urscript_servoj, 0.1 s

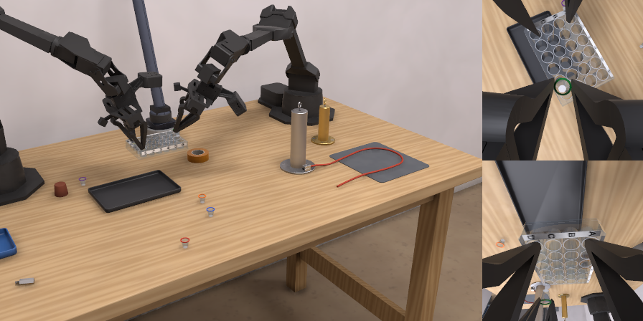R joints 49 -7 121 18 53 -49, 249 -174 920, -2 35 -94, -100 0 2, 48. L joints 59 41 49 29 77 115, 283 -83 947, -28 -45 -85, -86 51 2, 18. Camera 1424 -636 1432, -77 49 -41, 54 84 -1
servoj([0.8632, -0.1210, 2.1093, 0.3083, 0.9175, -0.8588]) # right
rq_move(70) # right
servoj([1.0251, 0.7078, 0.8545, 0.5063, 1.3404, 2.0052]) # left
rq_move(185) # left

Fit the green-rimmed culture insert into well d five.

rq_move(73) # right
servoj([1.0252, 0.7078, 0.8546, 0.5061, 1.3403, 2.0109]) # left
rq_move(189) # left
